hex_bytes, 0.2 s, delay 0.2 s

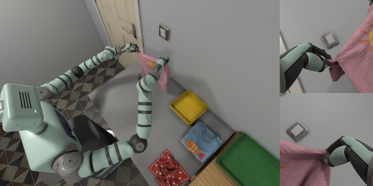R 80 592 508, 50 60 63, 36 -80 48, 0, tips 11 38 102, 14 48 105, 3 45 103. L -96 697 723, 81 59 1, -55 76 -34, 0, tips 12 -43 101, 22 -44 104, 3 -47 105. Base. Camera 983, -10 88 47, 99 11 0

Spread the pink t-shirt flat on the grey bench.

83469D7F184680A806FFF8008008008008008008008008008229758127B88057E4FFF800800800800800800800800800800800800
